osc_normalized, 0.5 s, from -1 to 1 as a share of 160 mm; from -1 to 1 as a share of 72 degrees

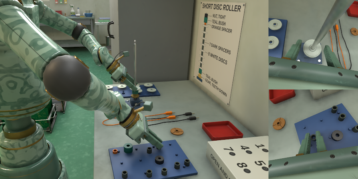R 486 -329 37, 69 -21 -69, -28 -96 1, 16. L 516 45 109, 69 -24 -69, -32 -95 1, 63. Base. Camera 211 -945 501, 27 89 -37, 96 -29 0

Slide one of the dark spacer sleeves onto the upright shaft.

[0.035, 0.334, 0.458, 0.002, -0.001, 0.098, 0.78, -0.023, 0.004, 0.013, 0.000, 0.000, 0.000, -0.14, 0.000, 0.000, 0.000]
